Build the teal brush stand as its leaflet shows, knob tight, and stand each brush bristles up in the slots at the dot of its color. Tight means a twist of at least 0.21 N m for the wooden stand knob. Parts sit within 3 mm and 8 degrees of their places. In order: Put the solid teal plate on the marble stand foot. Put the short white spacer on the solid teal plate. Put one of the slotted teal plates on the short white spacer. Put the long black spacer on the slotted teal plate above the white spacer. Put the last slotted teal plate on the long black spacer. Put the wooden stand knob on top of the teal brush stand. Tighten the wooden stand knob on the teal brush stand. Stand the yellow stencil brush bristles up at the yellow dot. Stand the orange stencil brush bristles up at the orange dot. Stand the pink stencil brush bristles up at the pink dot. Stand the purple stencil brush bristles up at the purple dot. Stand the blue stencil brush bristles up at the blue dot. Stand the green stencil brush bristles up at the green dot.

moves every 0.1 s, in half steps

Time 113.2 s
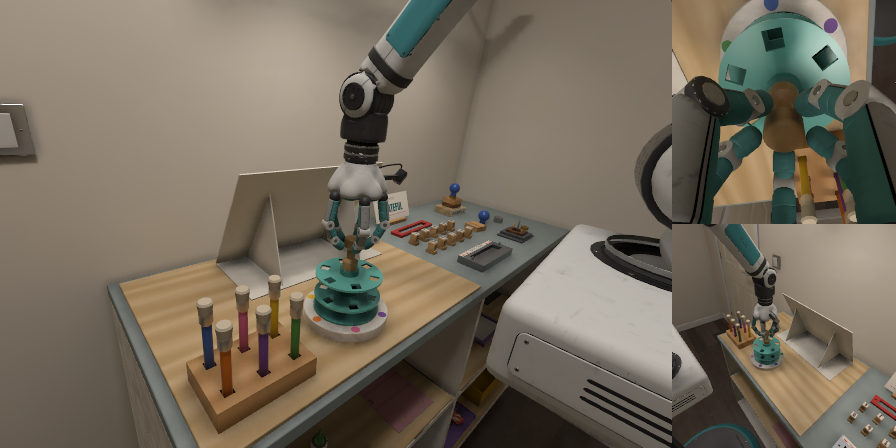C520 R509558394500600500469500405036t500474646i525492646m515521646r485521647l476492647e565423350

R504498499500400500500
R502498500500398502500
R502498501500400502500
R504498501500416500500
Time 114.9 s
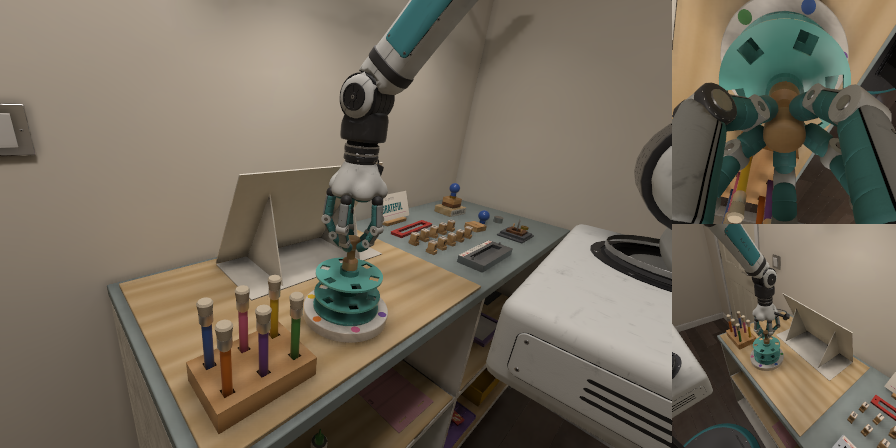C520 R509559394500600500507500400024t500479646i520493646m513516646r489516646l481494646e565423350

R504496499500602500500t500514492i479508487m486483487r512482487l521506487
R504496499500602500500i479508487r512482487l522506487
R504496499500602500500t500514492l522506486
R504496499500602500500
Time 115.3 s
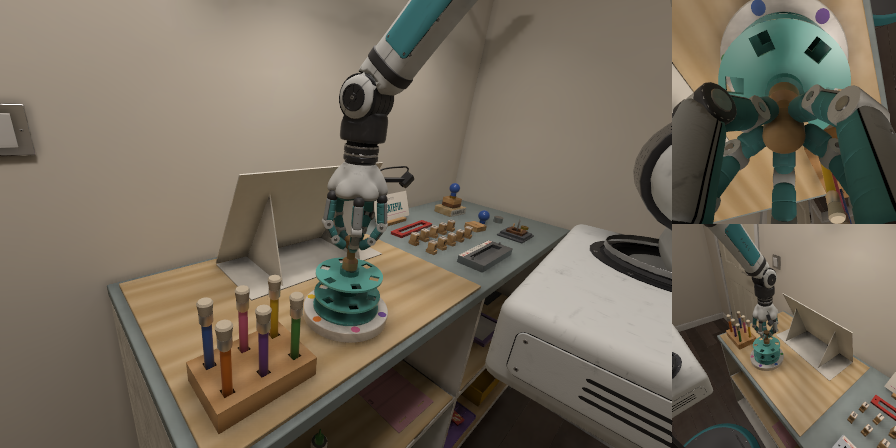C520 R509559394500600500434500425023t500480645i519493646m512515646r489516646l481494646e565423350

R504496499500602500500
R504496499500602500500
R504496499499602502500
R504496499499604502500
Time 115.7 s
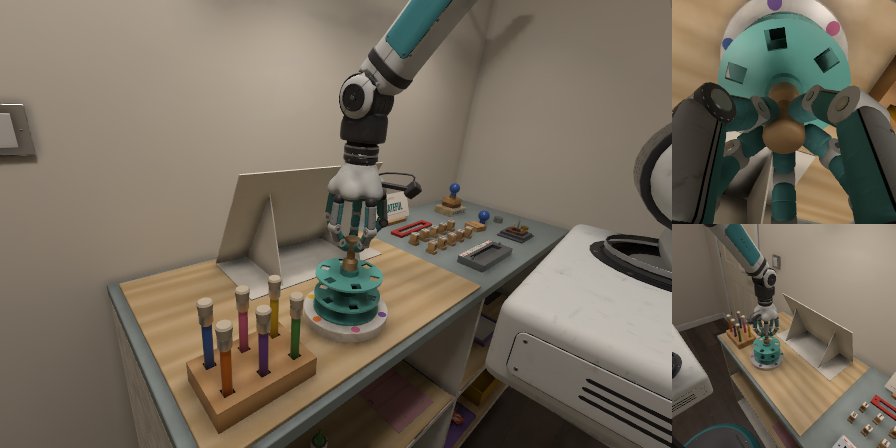C520 R509559394500600500400500493023t500480645i519493646m512516646r489516646l481494646e565423350

R502496500500604500500
R502496500500602500500
R502496500500602500500
R502496500500602500500
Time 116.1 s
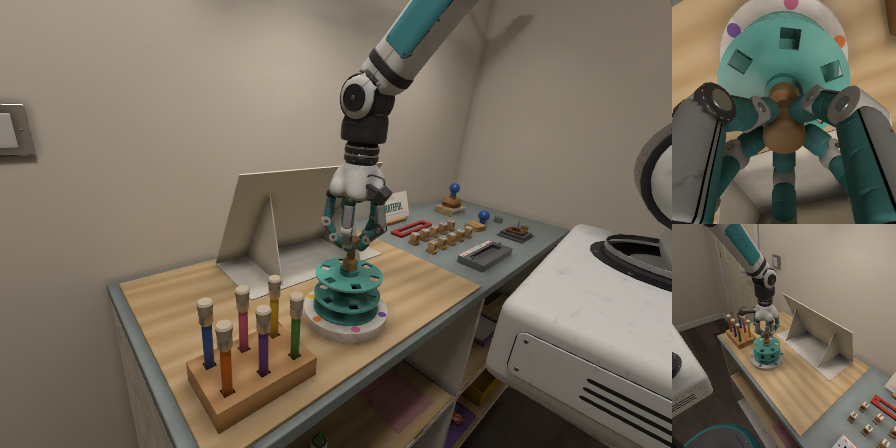C520 R509559394500600500425500567023t500480645i519493646m512516646r489516646l481494646e565423350

R502496500500602500500
R502496500500602502500m486483486r513481486
R502496500500602502500
R502496500498602500500
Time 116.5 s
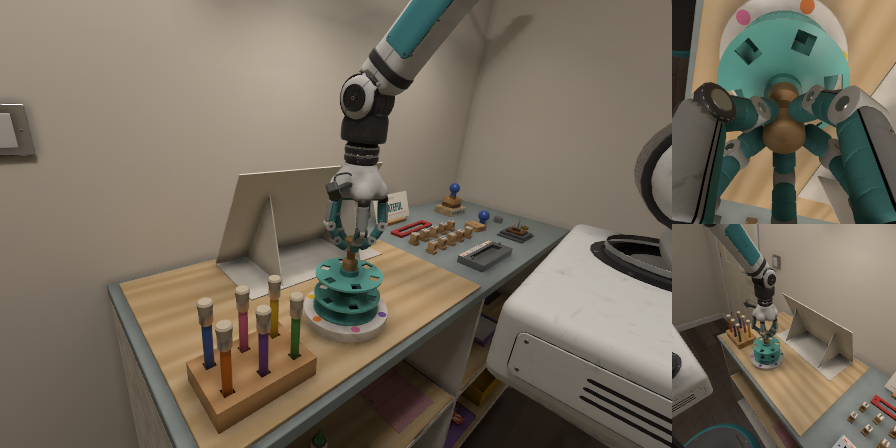C520 R509559394500600500494500600023t500480645i519493646m512516646r489516646l481494646e565423350

R502496500498602500500
R502496500500602500500
R502496500500602500500
R502496500500602500500
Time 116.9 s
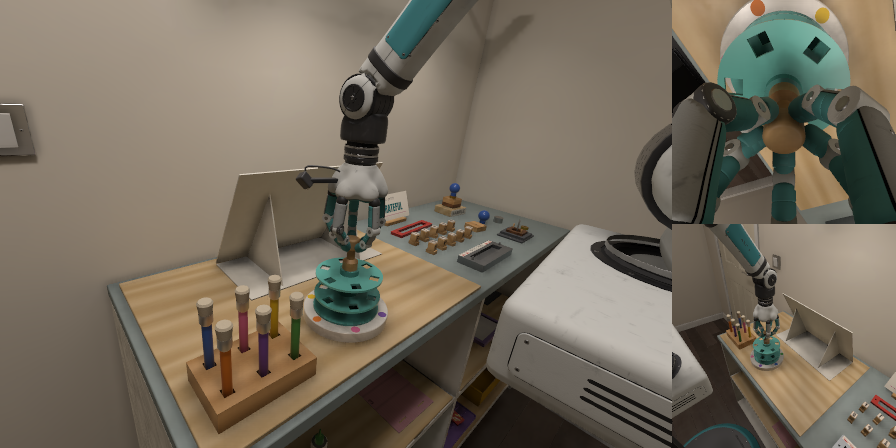C520 R509559394500600500567500574023t500480645i519493646m512516646r489516646l481494646e565424350

R502496500500604502500
R502496500500604502500i480508488m486484487
R502496500500602500500
R502496500500600500500
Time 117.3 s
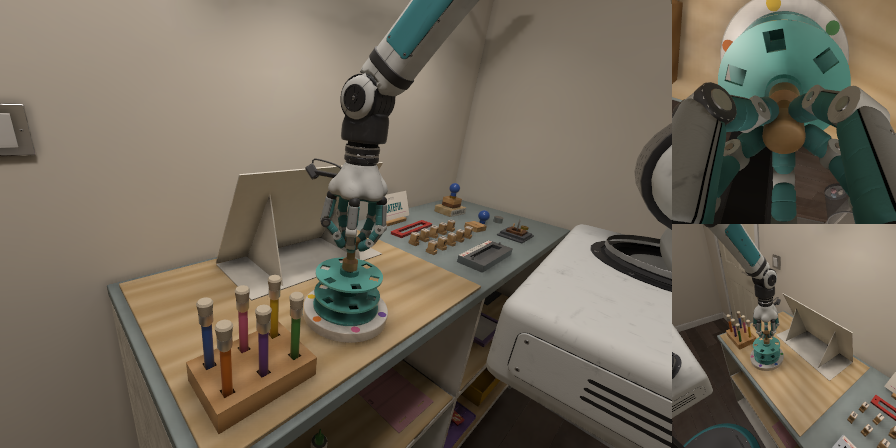C520 R509559394500600500600500505023t500480645i519494646m512516646r489516646l481494646e565423350

R502496500500584500500
R502496500500562500500
R502496500500536500500
hold
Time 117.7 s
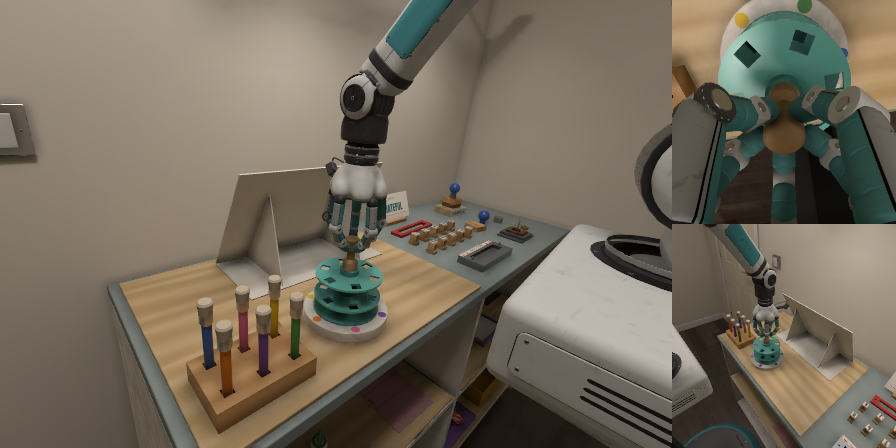C520 R509559394500600500590500457023t500480645i519494646m512516646r489516646l481494646e565423350

hold
Rt500513493i482507489m487485488r511483488l521505487
R502496500500496500500t500506497i491503496m494493495r505492495l510502495
R502496500500490500500t500499500i500500501m500499500r501500500l500501500
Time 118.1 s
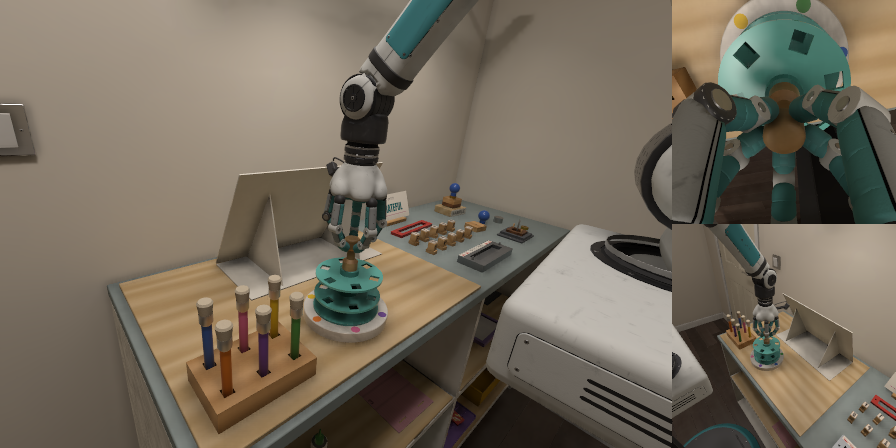C520 R509559394500600500591500458024t500480645i519494646m512516646r488516646l481494646e565424350

R502496500500482500500i501500500m501500500r500501500l499500500
R502498500500462500500t500499500
R504498499500440500500t500499500i500499499m500500499r500500499l500500499
R504498499500418500500t500498499i501499499m501500499r499501499l498500499
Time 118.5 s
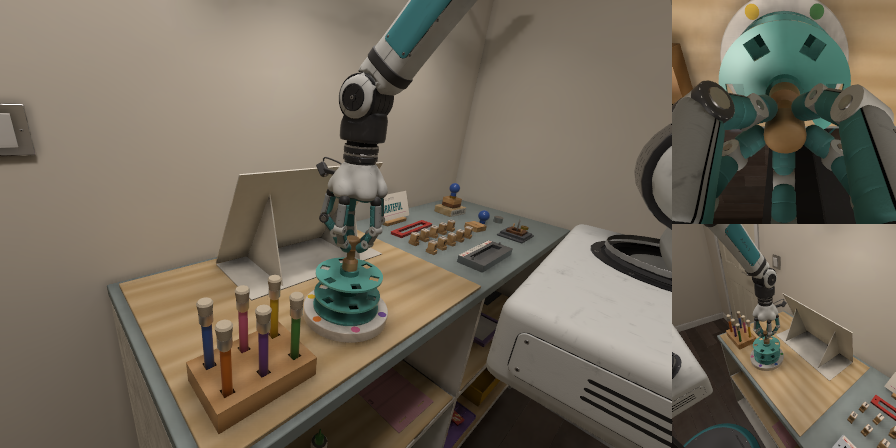C520 R509559394500600500599500485028t500478646i521494646m513518646r487518647l480494646e565423350

R502498501500406502500t500498500i501499499m501501499l498499500
R502500501500400502500t500499500
R504500499500398500500
R504498499500400500500t500501500
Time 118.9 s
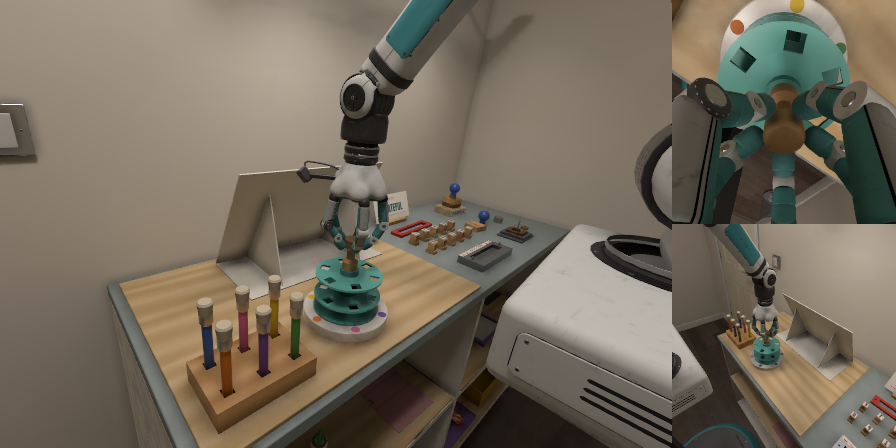C520 R509559394500600500582500557031t500476645i522493645m514519645r486518646l478493646e565423350

R502498500500400500500t500500501i501499500r499502500l498500500
R504498501500400500500t500499501i501499501m501501501
R504498501500400500500t500498501i502500501r499502501l498499500
R504498499500398500500m501502501
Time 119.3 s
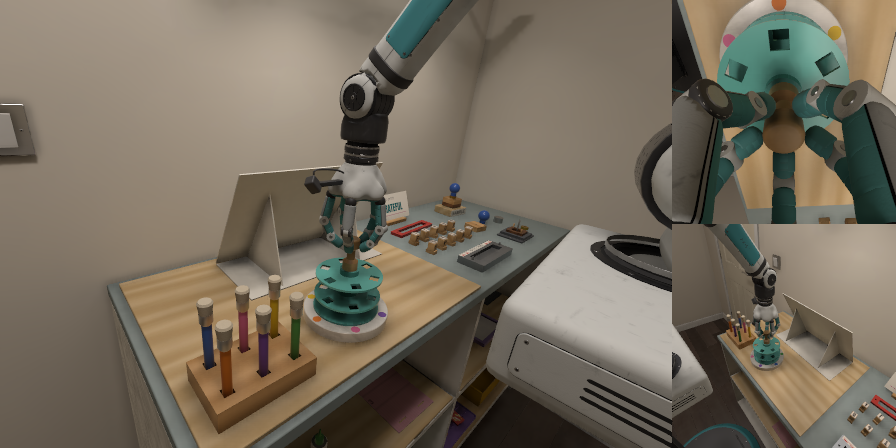C520 R509559394500600500519500598033t500476646i523492646m515520646r485520646l476493646e565423350

R502498500500398500500t500498500
R502498500500400500500
R502498500500400500500t500499500
R504498499500400500500
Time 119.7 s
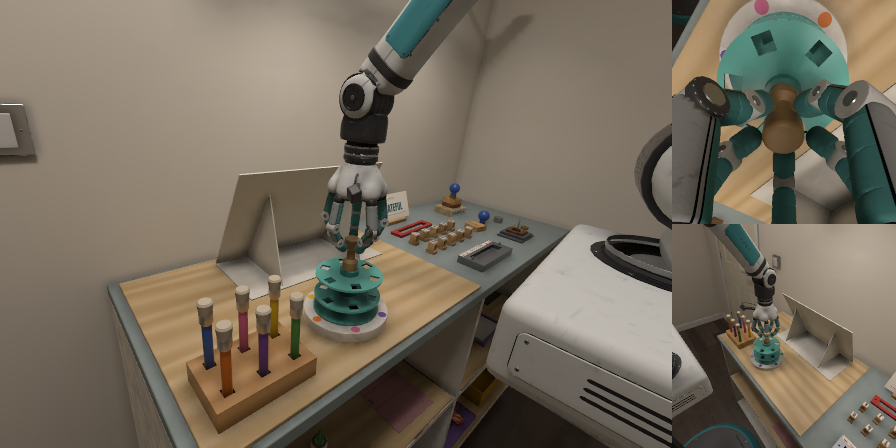C520 R509559394500600500444500583036t500474646i524493646m515521646r485521647l476492646e565423350

R504498501500400500500
R504498501500398500500
R502498500500398500500
R502498500500400500500
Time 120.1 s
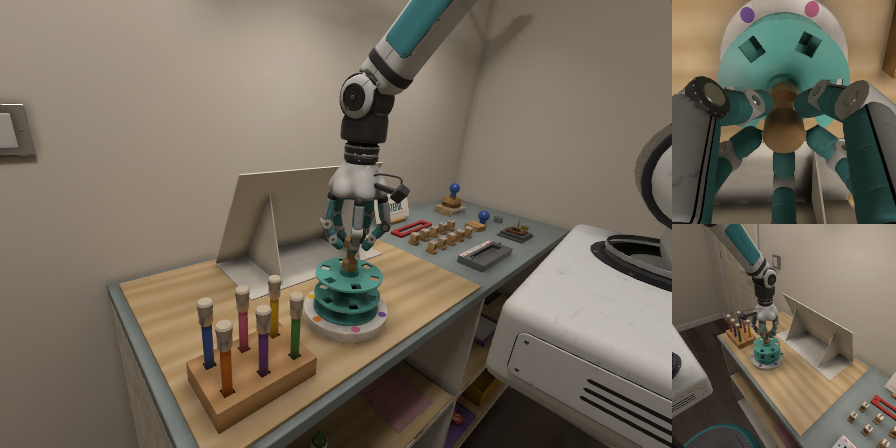C520 R509559394500600500402500519036t500474646i524493646m515521646r485521647l476492646e565423350

R502500500500400500500
R504500499500400500500
R504498499500400500500
R504498501500400502500
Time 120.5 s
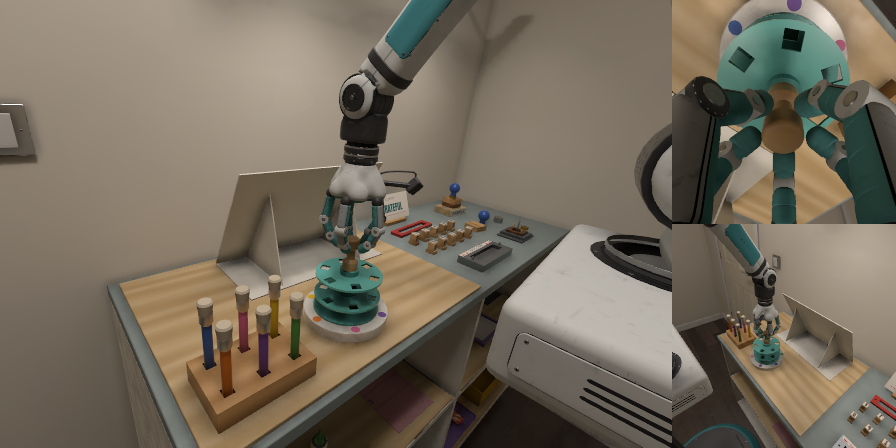C520 R509559394500600500416500445036t500474646i524493646m515521646r485521647l476492646e565423350

R502498501500398502500
R502498500500398500500
R502498500500400500500
R504498499500400500500
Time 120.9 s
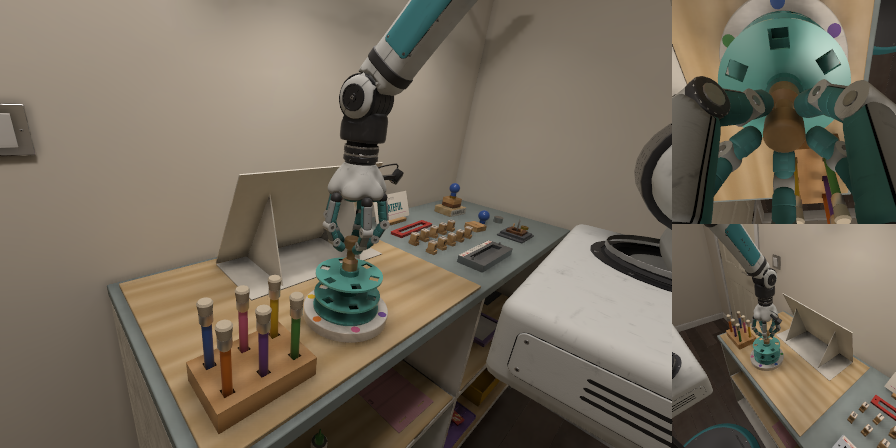C520 R509559394500600500479500402036t500474646i524493646m515521646r485521647l476492646e565424350

R504498499502400500500
R504498499500400502500
R502498501500416500500
R502498501500440500500
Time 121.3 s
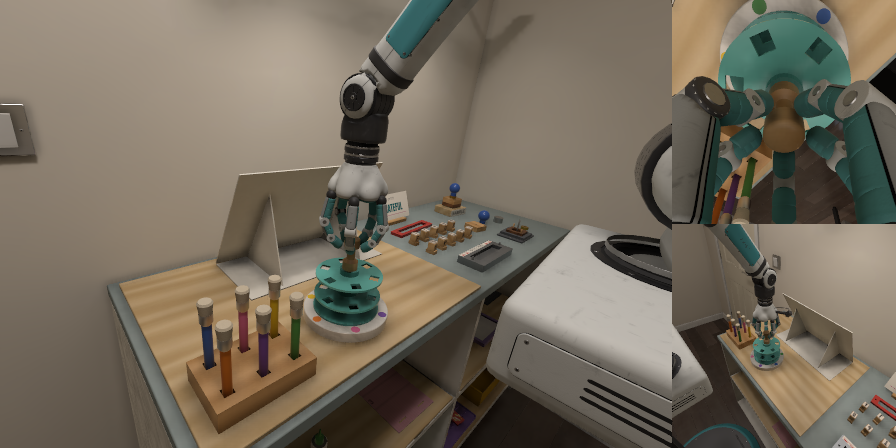C520 R509559394500600500549500413036t500474646i524493646m515521646r485521647l476492646e565423350

R502498500500466500500
R504498499500488500500
hold
hold
Rr501499500
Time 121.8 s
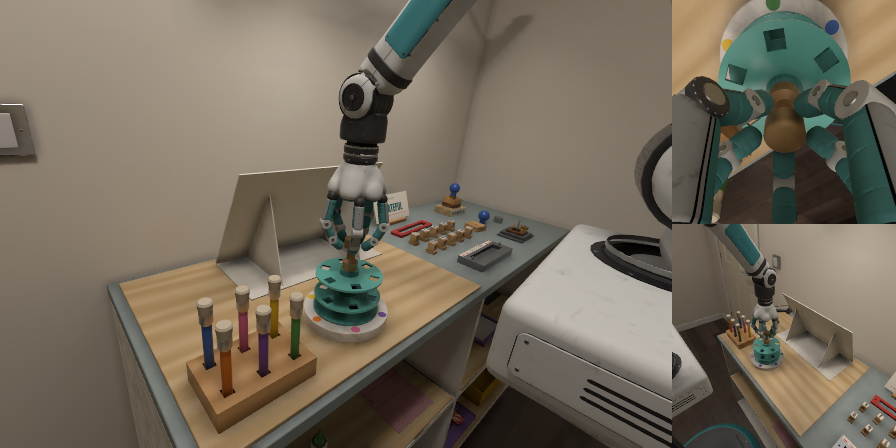C520 R509559394500600500562500421036t500474646i524493646m515521646r485521647l476492646e565423350

R504498501500502502500t500503500i497501500m498497500r503496500l503501500
R504498501500508502500t500504500i496501500m497496500r503496500l504501500
R502498500500516500500t500504500m497496500r503496500
R502498500500530500500t500504500i496501500m497496500r502497500l504501500
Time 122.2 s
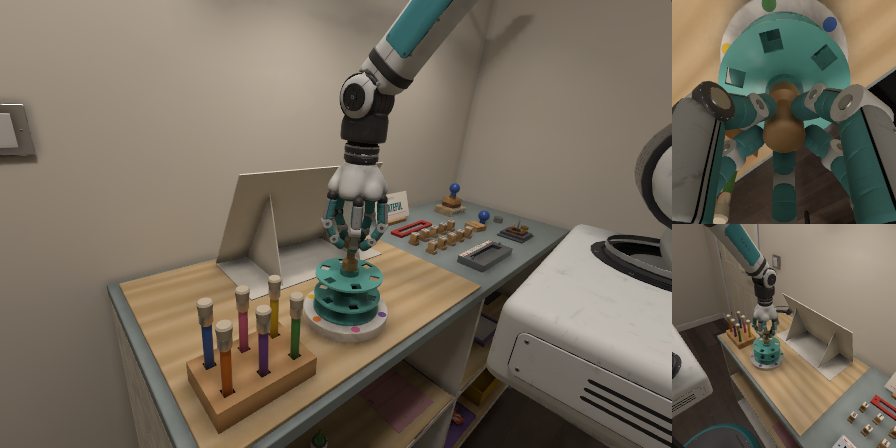C520 R509559394500600500554500416028t500478646i521493646m513518647r488517647l479493646e565423350

R502498500500548500500t500502499i497501499m498497498r503496498l503501499
R502498500500572500500t500507497i490504495m493491494r507490494l510503495
R502500500500592500500t500510494i485506491m490487490r510485490l515505491
R502498501500600500500t500511494i484506491m489487491r510485490l515505491
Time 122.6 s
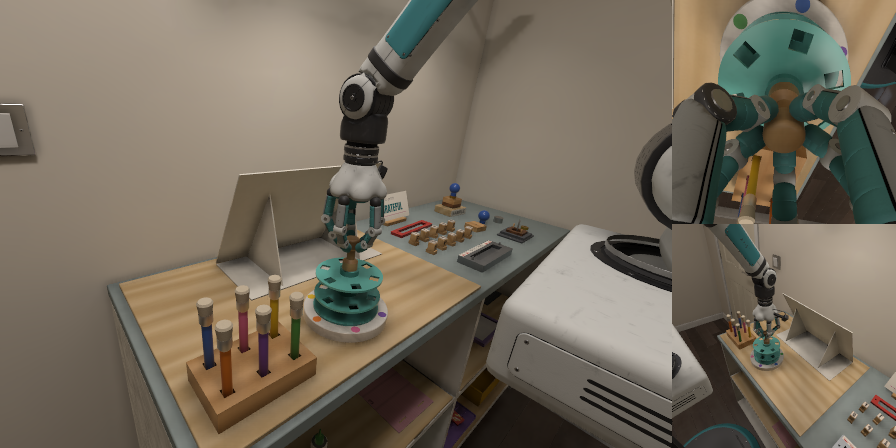C520 R509559394500600500498500400024t500480646i519493646m512516646r489516646l481494645e565423350

R504498501500600500500t500512493i482506489m488485489r511484488l517506490
R504498499500600502500t500513493i480507488m487483488r512482487l519506489
R504498499500600502500t500514492i479507487m487482487r513481486l520506488
R502496500500600500500m487483487
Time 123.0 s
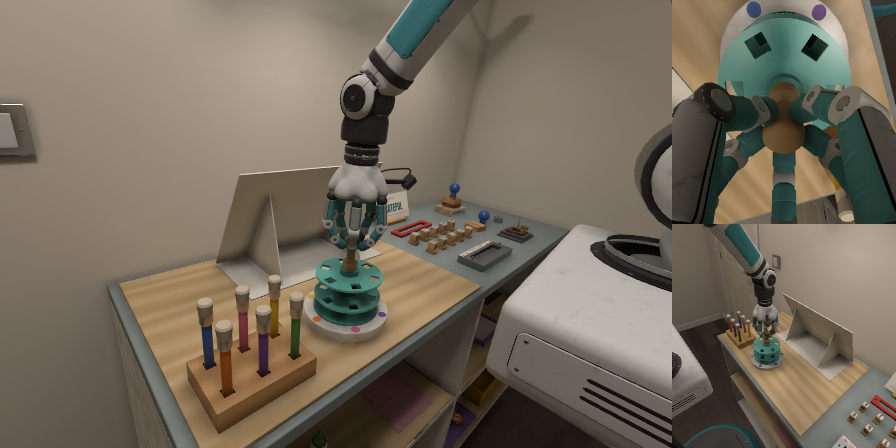C520 R509559394500600500429500430023t500480645i519494645m512516645r489516646l481493645e565423350

R502496500498600500500
R504498499498600500500
R504496499500600500500
R504496499500600500500
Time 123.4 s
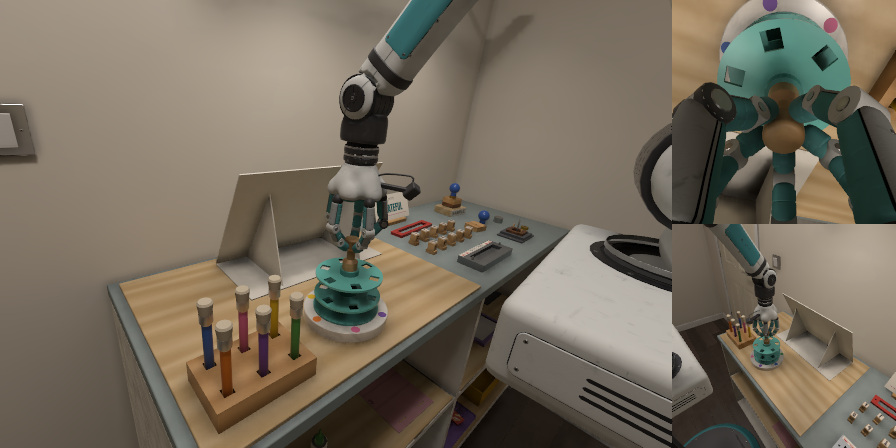C520 R509559394500600500400500500023t500480645i519494645m511516645r489516646l481493645e565423350

R504498499500600500500
R504498499500600500500
R504496499500600500500
R504496499498600500500
